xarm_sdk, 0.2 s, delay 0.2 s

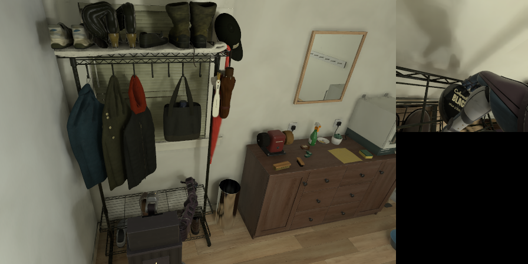R 688 -386 25, 0 0 -100, 82 -58 0, 81, tips 12 -9 104, 18 88 105, 4 88 106, -11 89 102, -23 85 87. Camera -880 10 1561, 84 -23 -50, -24 -97 4
arm.set_servo_cartesian([688.3, -386.0, 24.7, 179.8, 0.1, 54.9])
arm.set_gripper_position(850)
arm.move_thumb(12.5, -9.2, 103.7)
arm.move_index(17.7, 87.9, 104.6)
arm.move_middle(3.6, 88.0, 105.9)
arm.move_ring(-10.6, 88.8, 102.4)
arm.move_little(-23.0, 85.4, 87.1)

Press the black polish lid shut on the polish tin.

arm.set_servo_cartesian([688.2, -385.2, 36.5, 179.8, 0.1, 54.9])
arm.set_gripper_position(664)
arm.move_thumb(12.5, 3.8, 104.7)
arm.move_index(17.7, 73.9, 105.6)
arm.move_middle(3.6, 76.6, 105.1)
arm.move_ring(-10.6, 77.8, 102.4)
arm.move_little(-22.8, 74.5, 91.3)
